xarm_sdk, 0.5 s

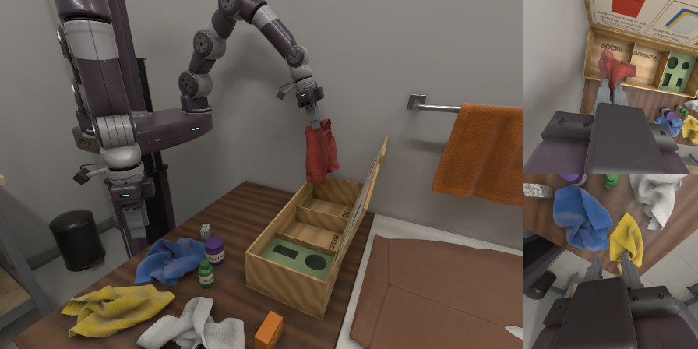R 333 -318 191, 0 0 -100, 71 -70 0, 36. L 555 228 340, 35 2 -94, 5 -100 0, 9. Base. Camera 813 -585 532, -46 79 -41, 87 50 -1
right.set_servo_cartesian([332.9, -318.1, 190.9, -180.0, -0.1, 45.5])
right.set_gripper_position(328)
left.set_servo_cartesian([555.1, 228.5, 340.4, -179.9, -20.8, 2.6])
left.set_gripper_position(85)
base.move(0.0, 0.0, 0.0)

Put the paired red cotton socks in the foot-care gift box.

right.set_servo_cartesian([333.3, -318.1, 190.8, -180.0, -0.2, 45.5])
left.set_servo_cartesian([470.2, 238.6, 345.3, -178.1, -13.9, 2.6])
left.set_gripper_position(43)
base.move(0.0, 0.1, 0.0)
